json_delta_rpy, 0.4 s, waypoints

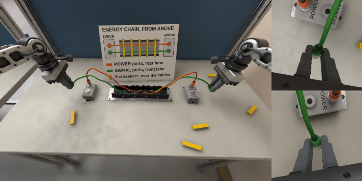R 481 -372 81, -3 18 -98, 100 1 -3, 16. L 496 326 83, 3 -18 -98, -100 -2 -3, 16. Base. Head 0 50. Camera 117 0 492, 64 0 -77, 0 -100 0

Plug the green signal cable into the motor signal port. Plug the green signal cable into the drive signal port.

{"right": {"position": {"x": 0.4, "y": 14.4, "z": 7.7}, "rotation": {"roll": 14.3, "pitch": 0.7, "yaw": 1.0}, "grip": 0.00}, "left": {"position": {"x": -0.3, "y": -14.8, "z": 6.3}, "rotation": {"roll": -14.2, "pitch": -1.1, "yaw": 1.2}, "grip": 0.00}, "base": {"forward": -0.1, "left": 0.0, "turn_left": 0.0}}
